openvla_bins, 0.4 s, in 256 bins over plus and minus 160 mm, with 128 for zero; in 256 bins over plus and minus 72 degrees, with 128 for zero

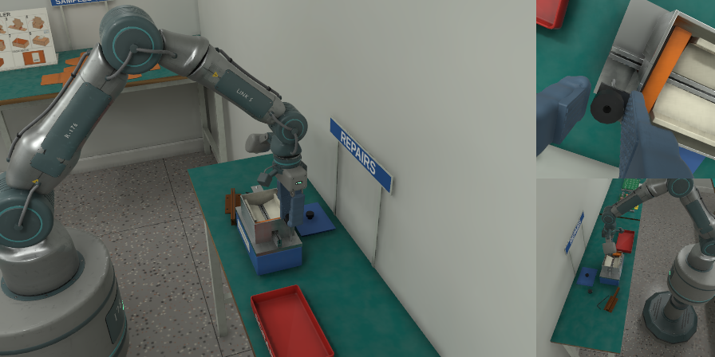R 48 88 1264, 3 85 52, -41 -47 78, 31. Base. Camera 898, -3 -85 -53

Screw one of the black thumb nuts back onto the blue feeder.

129 128 126 129 128 127 60 128 128 128
